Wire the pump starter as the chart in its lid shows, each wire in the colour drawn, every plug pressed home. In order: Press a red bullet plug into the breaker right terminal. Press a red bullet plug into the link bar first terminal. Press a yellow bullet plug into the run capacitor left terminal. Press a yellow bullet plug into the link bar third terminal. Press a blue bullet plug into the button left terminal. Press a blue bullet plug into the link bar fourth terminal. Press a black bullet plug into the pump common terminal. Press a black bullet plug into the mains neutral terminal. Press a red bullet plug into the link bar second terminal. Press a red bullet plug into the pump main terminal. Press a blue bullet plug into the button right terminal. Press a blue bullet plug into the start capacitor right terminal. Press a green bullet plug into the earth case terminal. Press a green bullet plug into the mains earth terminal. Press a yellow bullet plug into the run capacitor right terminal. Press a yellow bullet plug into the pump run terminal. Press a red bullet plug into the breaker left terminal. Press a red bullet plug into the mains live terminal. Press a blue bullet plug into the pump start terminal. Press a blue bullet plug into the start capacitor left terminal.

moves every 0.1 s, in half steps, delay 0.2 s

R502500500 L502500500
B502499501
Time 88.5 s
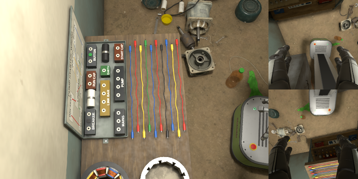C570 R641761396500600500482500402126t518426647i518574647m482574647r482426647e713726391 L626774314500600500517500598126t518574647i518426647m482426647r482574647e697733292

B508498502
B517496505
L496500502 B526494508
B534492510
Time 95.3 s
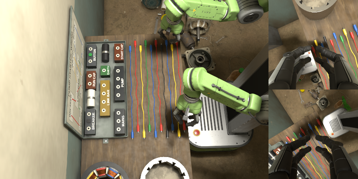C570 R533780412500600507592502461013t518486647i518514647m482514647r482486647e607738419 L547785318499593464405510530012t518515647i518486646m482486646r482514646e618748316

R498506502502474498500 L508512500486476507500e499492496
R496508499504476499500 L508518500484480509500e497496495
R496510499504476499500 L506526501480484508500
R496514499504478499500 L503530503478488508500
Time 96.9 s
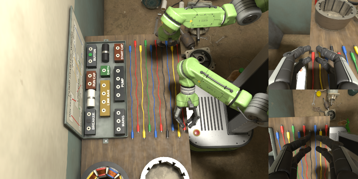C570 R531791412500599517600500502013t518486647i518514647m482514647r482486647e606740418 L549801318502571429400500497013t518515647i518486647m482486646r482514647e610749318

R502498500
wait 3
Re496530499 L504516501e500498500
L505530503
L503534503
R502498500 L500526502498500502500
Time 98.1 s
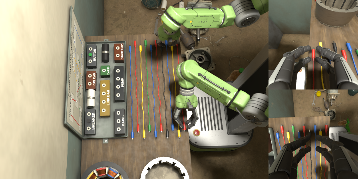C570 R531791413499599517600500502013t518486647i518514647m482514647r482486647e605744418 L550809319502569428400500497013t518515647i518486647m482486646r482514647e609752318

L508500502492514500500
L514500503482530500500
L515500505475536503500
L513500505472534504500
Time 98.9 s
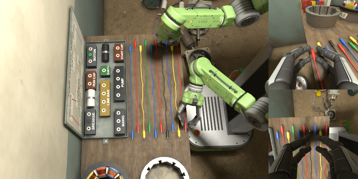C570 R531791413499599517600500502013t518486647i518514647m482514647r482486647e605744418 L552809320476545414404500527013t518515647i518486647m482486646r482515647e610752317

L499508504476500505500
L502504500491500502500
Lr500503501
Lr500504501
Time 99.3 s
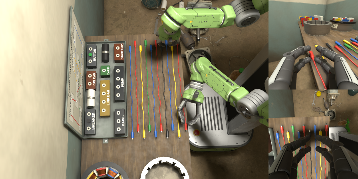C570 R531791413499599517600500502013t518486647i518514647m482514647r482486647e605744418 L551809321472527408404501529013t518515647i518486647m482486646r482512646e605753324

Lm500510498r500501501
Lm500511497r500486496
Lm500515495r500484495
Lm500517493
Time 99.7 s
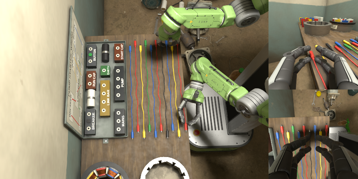C570 R531791413499599517600500502013t518486647i518514647m482514647r482486647e605744418 L552809321472527408404500529013t518515647i518486647m482490646r482512646e605753324

Lm500520491
Lm500522489
Lm500523487
hold
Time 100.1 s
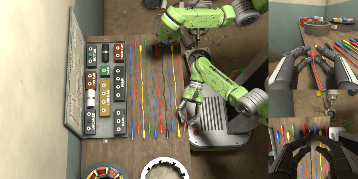C570 R531791413499599517600500502013t518486647i518514647m482514647r482486647e605744418 L551809321472527408404500529013t518515647i518486647m482493646r482510646e605753324

hold
hold
L501488496
L499474496504498499500e504476493
L492468498523494497500m500505497e512476480
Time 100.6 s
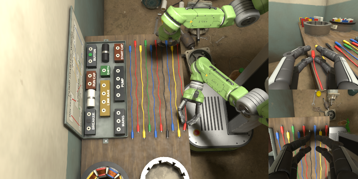C570 R531791413500599517600500502013t518486647i518514647m482514647r482486647e605744418 L551808321472528408404501529013t518515647i518486647m482493645r482510646e605752323

L484472501540488494500m500509494e521484470
L479476502550486494500m500512492e525492469
L479476502552488495500m500517490r500487495
L479476502552488495500m500521488r500487495
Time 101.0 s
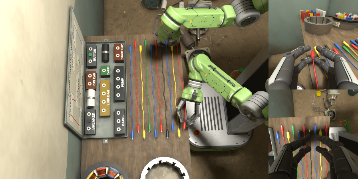C570 R531791413499599517600500502013t518486647i518514647m482514647r482486647e605743418 L548803321481554418402497521013t518515647i518486647m482491645r482508646e609748318

R504502501504500499500 L480478500551488492500m500522487r500486495
R521514509522500501500 L480480500551488492500
R539526517543498501500 L480480500550488494500
R550534523555498502500 L480482500552486495500
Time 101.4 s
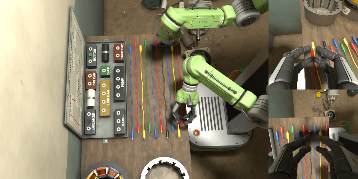C570 R533792413500597523600500502013t518486647i518514647m482514647r482486647e606743419 L544800322490579439401496512013t518515647i518486647m482492645r482509646e614748316

R552536523557500502500 L481482502552486495500
R548536523557500502500 L481484502552486495500
R545534520553500501500 L481486502548488494500
R528522512533500499500 L487490501531494496500
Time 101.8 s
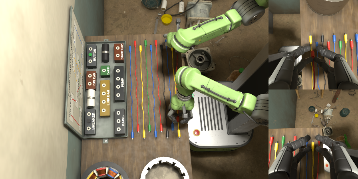C570 R543799419498580560600500503013t518486647i518514647m482514647r482486647e610744421 L540797323498596473400498501013t518515647i518486647m482492645r482509646e614748318

R511508504
R502500500500500500500
hold
hold
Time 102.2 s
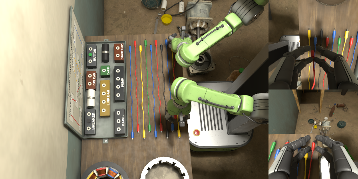C570 R546802421498571571600499503013t518486647i518514647m482514647r482486647e609745421 L538795324500599487400500498013t518515647i518486647m482492645r482509646e613748319

hold
hold
R498508498500508500500
R497516495500518500500
R497518495500522500500
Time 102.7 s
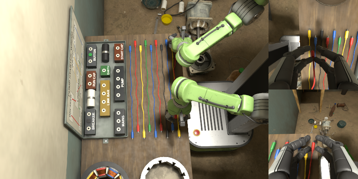C570 R547802421500571571600499501013t518486647i518514647m482514647r482486647e608745421 L539795324500599486400500498013t518515647i518486647m482492645r482509646e613748319

R497518495500520500500
R499522496502514500500
R501524496504502501500
R506516499508484502500
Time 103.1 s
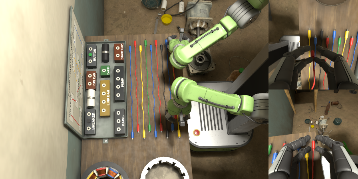C570 R546807420510570571599499487013t518486647i518514647m482514647r482486647e603747417 L539796324500599486400500498013t518515647i518486647m482492645r482509646e613748319

R511506498512468501500
R515504499514462501500
R513502497518462502500
R511500496520464502500r500499500
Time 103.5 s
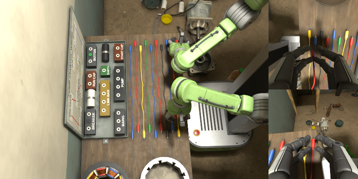C570 R547809420499565576600500502013t518486647i518514647m482514647r482487646e607748420 L539796324500599486400500498013t518515647i518486647m482492645r482509646e613748319

R509500496522468505500
R509502496527474506500
R508504493533482509500
R502508492537490510500
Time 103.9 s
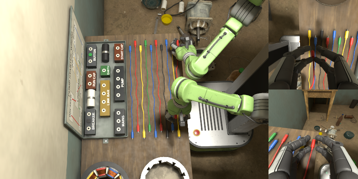C570 R548808419477553582596501526013t518486647i518514647m482514647r482485647e609749423 L539795324500599486400500498013t518515647i518486647m482492645r482509646e613748319

R500510492537494510500
R499506494523498507500
R500502498508500502500
hold
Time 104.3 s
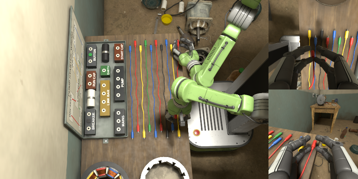C570 R548809418468527591594499534013t518486647i518514647m482515647r482486646e603751416 L539795324500599486400500498013t518515647i518486647m482492645r482509646e613748319

hold
Rr500499501
Rm500498499
Rm500491499
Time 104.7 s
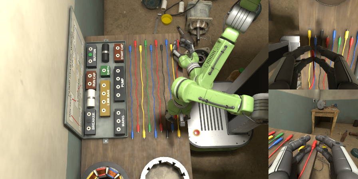C570 R548809418468527591594499534013t518486647i518514647m482515647r482486646e603751415 L539795324500599486400500498013t518515647i518486647m482492645r482509646e613748319

Rm500483495r500514496
Rm500485494r500518493
Rm500484492
Rm500481489
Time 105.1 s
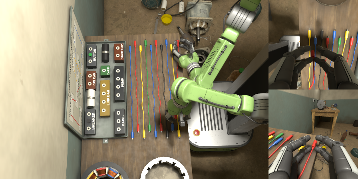C570 R548809417468528591594499534013t518486647i518514647m482507646r482490646e603751415 L539796324500599486400500498013t518515647i518486647m482492645r482509646e613748319

Rm500478487
Rm500478487
Rm500478487
hold
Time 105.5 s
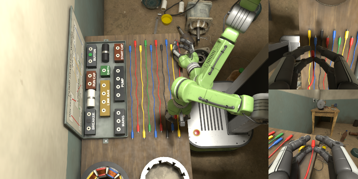C570 R548809417468528591594499533013t518486647i518514647m482507645r482490646e603751415 L539796324500599486400500498013t518515647i518486647m482492645r482509646e613748319

hold
R502486502
R500470502498502502500 L498498500502496500500
R488460491484514509500 L484488499505478505500
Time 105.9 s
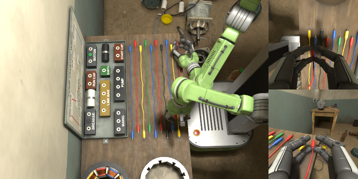C570 R548809418468528591594499533013t518486647i518514647m482507645r482490646e603750416 L539796324500599486400500498013t518515647i518486647m482492645r482509646e613748319

R477456481468528516500 L469478500509458508500
R471456475461534520500 L461472500512448511500
R469458475459534522500e486476487 L459472499512446511500
R471458473459536522500e484474488 L459472499512446511500
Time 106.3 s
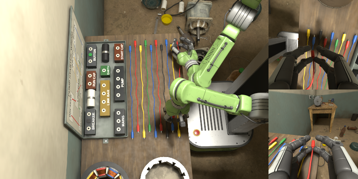C570 R545800415479542588598513517013t518486647i518514647m482507645r482490646e602746415 L533792324498600492404496473013t518515647i518486647m482492645r482509646e608748320

R473458474459536522500e486476491 L461472502512446511500
R471460473460534522500e486486491 L458476503512446513500e482506500
R467462471460534522500 L454478504510446512500
R459470461459534522500 L450482504510446510500
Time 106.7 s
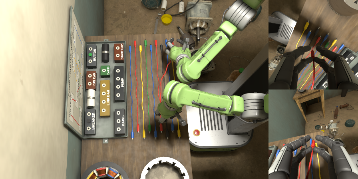C570 R539793409491563577596527489013t518486647i518514647m482507645r482490646e599741413 L525787324493600498419493441013t518515647i518486647m482492645r482509647e602750320

R451476451459534522500 L448486503512446511500
R444482445459534522500e460492477 L448488505512448513500
R443484441459534522500e459488479 L445488507512448513500e479510502
R443484441459534522500 L445488507512448513500
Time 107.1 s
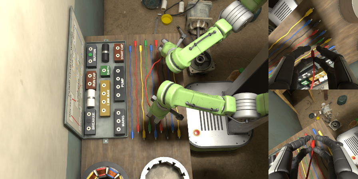C570 R530788400496582557584534457013t518486647i518514647m482507645r482490646e593741409 L514784325485599501449493414013t518515647i518486647m482492645r482509647e593752320

R445482439459534522500 L443486508512450511500
R444486439459534522500 L431490508509458508500
R444488439459534522500 L414494508507470508500
R442488438456534523500 L396496508503484505500
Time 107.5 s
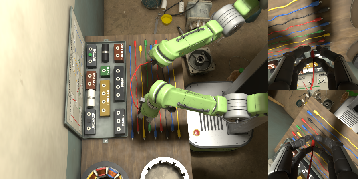C570 R516785384493596529561527425013t518486647i518514647m482507645r482490646e584743405 L499782326477597502486499401013t518515647i518486647m482492645r482509647e584752321

R442486438456534523500 L386498508502494502500
R442486436458534524500 L379500509
R447488440461530520500e484512497 L380502507
R470492461473520513500 L384508508
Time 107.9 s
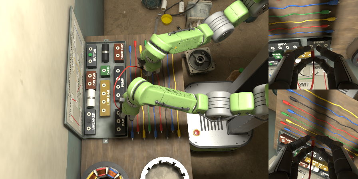C570 R502783370481598502537509407013t518486647i518514647m482506645r482490646e577751403 L475782328476597502494500400013t518515647i518486647m482492645r482509647e564747322

L394518508
R502500498497500503500 L415536506
L440544504
L469540502
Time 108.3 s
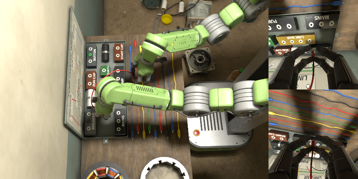C570 R498782365476597493528500404013t518486647i518514647m482506645r482490646e576751403 L453786329476597502494500400013t518515647i518486647m482492645r482509647e545735324

L487524501
L498512500
hold
L504500501500500502500
